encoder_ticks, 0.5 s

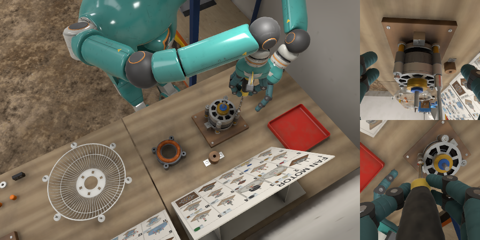R joints 133 29 -72 58 103 -104 -155, 553 39 244, 0 1 -100, -80 -60 -1, 15, tips 0 -17 145, 12 15 145, -12 16 146. L joints 123 70 -98 91 -41 62 19, 534 111 126, -12 -56 -82, 97 -23 1, 105, tips 0 61 146, 12 -60 147, -12 -61 147. Torso joints 386. Base. Camera 777 -405 930, -37 29 -88, 66 75 -3
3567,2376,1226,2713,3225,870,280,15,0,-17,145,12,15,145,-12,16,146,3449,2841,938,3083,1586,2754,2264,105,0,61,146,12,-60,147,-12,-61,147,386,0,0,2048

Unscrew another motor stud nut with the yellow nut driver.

3590,2376,1200,2698,3252,874,482,0,0,5,135,12,-4,136,-12,-3,137,3449,2841,938,3083,1586,2754,2264,105,0,62,146,12,-61,147,-12,-61,147,386,0,0,2048
